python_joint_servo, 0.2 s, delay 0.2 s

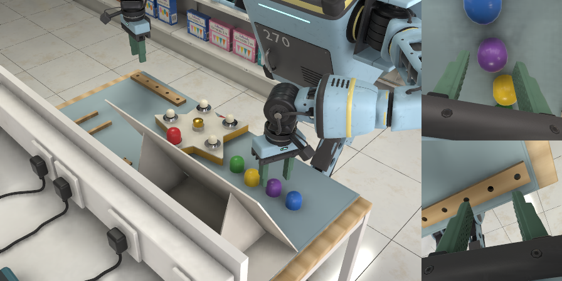R joints 147 83 -119 128 -86 88 57, 370 -385 119, 1 1 -100, -23 -97 -1, 47. L joints 118 51 -101 115 87 -81 -48, 452 230 56, 0 0 -100, 92 -39 0, 51. Torso joints 416. Base. Camera 1117 694 809, -55 -56 -62, -71 71 -1
right.servo_j([2.557, 1.443, -2.080, 2.231, -1.503, 1.543, 1.002])
right.gripper.move(0.047)
left.servo_j([2.066, 0.888, -1.768, 2.015, 1.526, -1.410, -0.841])
left.gripper.move(0.051)
torso.move(0.416)
base.move(0.000, 0.000, 0.000)

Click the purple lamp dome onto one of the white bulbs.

right.servo_j([2.560, 1.443, -2.077, 2.232, -1.500, 1.545, 1.002])
left.servo_j([2.035, 0.876, -1.819, 2.000, 1.476, -1.347, -0.835])
torso.move(0.415)
